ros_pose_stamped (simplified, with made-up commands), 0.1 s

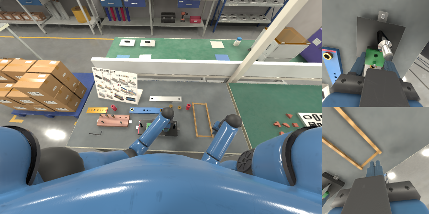R 317 -382 98, 1 0 -100, -57 -82 0, 5. L 380 -37 58, 0 2 -100, -100 4 0, 55. Base. Head 0 60. Camera 97 0 848, 50 0 -87, 0 -100 0
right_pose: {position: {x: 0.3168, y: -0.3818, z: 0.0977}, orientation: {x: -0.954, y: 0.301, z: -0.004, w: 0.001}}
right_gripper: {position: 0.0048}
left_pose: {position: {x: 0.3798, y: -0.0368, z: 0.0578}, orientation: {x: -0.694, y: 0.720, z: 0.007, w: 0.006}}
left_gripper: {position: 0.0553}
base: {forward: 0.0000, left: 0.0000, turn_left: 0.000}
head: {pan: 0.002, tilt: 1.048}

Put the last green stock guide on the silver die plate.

right_pose: {position: {x: 0.3170, y: -0.3817, z: 0.0977}, orientation: {x: -0.954, y: 0.301, z: -0.004, w: 0.001}}
right_gripper: {position: 0.0074}
left_pose: {position: {x: 0.3789, y: -0.0358, z: 0.0515}, orientation: {x: -0.694, y: 0.720, z: 0.006, w: 0.006}}
left_gripper: {position: 0.0455}
